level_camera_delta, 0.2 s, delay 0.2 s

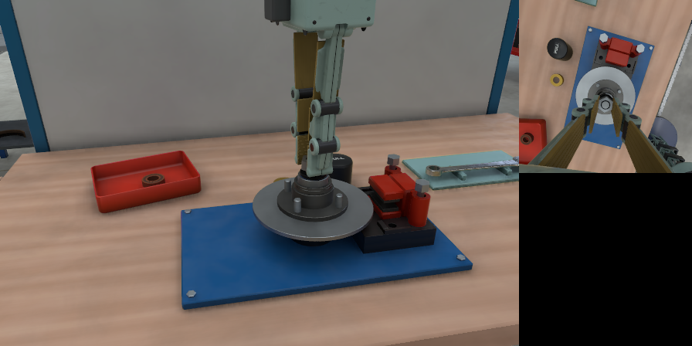R 66 230 525, 0 100 0, 30 0 -95, 28. Camera 372, -1 44 90, 100 3 0

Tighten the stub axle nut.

R500500500500524500472
